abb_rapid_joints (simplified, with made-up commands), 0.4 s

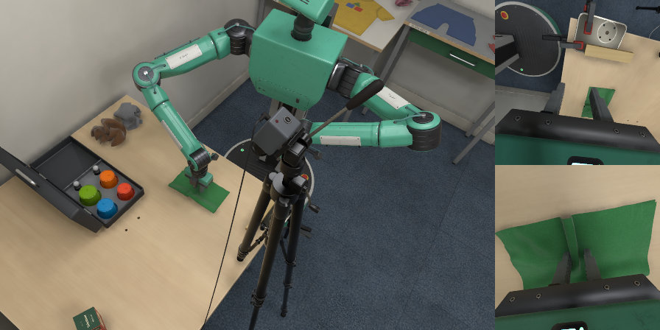R joints 78 36 -111 100 -106 65 -104, 534 -166 14, 0 0 -100, 10 99 0, 22. L joints 119 40 -124 133 -83 55 -13, 412 128 246, 2 -18 -98, 99 -12 4, 43. Torso joints 621. Base. Camera 1292 260 1418, -56 -17 -81, -43 90 11
T_ROB_R: MoveAbsJ [78.3,36.2,-110.9,100.4,-105.9,64.7,-104.5], v10, fine, tool0;
T_ROB_R: g_MoveTo 22.4;
T_ROB_L: MoveAbsJ [119.4,40.5,-124.3,133.0,-83.0,54.9,-13.0], v10, fine, tool0;
T_ROB_L: g_MoveTo 43.2;
Set_torso [620.6];
Set_base [0.0,0.0,0.0];

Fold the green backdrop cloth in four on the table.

T_ROB_R: MoveAbsJ [78.1,35.8,-111.0,99.9,-105.6,64.9,-104.7], v10, fine, tool0;
T_ROB_R: g_MoveTo 22.1;
T_ROB_L: MoveAbsJ [119.4,40.5,-124.2,132.9,-82.9,54.9,-13.0], v10, fine, tool0;
Set_base [-0.2,0.1,0.0];
